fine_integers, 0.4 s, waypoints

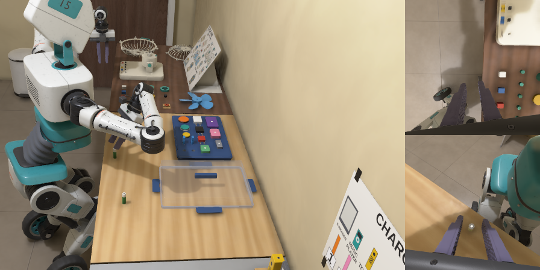R 180 -234 78, -53 -1 -85, -1 100 0, 42. L 400 400 162, 1 0 -100, 95 -31 0, 26. Base. Camera -403 -1572 1091, 52 66 -55, 82 -56 10
18036,-23356,7777,155,-25841,32,4160,40026,39965,16190,25391,18483,99,2573,0,0,0

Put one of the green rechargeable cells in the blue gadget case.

18097,-23361,4702,148,-25836,33,3159,40025,39972,16176,25391,18484,93,2573,-6,-5,1
